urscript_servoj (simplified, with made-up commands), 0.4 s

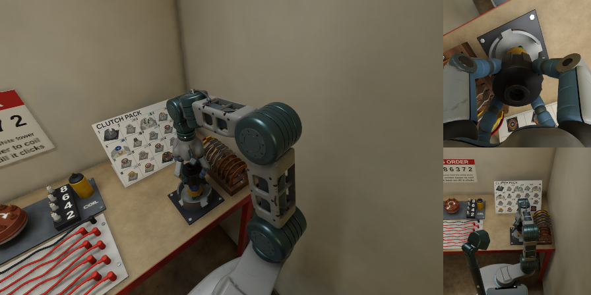R joints 76 -79 8 100 1 71 -18, 456 -145 1033, 1 0 -100, 94 34 1, 67, tips 0 -43 157, 42 0 157, 0 43 157, -43 0 157. Torso joints 585. Base. Camera 3 107 1567, 57 -51 -64, -66 -75 0
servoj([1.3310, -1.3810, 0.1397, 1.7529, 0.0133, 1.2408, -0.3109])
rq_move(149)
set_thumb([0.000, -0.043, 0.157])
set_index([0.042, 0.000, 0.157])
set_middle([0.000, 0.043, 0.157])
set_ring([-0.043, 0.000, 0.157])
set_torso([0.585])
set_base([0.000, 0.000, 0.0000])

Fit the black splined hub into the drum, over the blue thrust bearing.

servoj([1.3338, -1.3811, 0.1464, 1.7669, 0.0006, 1.2287, -0.3022])
rq_move(173)
set_thumb([0.000, -0.022, 0.150])
set_index([0.012, 0.000, 0.145])
set_middle([0.000, 0.010, 0.145])
set_ring([-0.012, 0.000, 0.145])
set_base([0.000, 0.000, 0.0003])
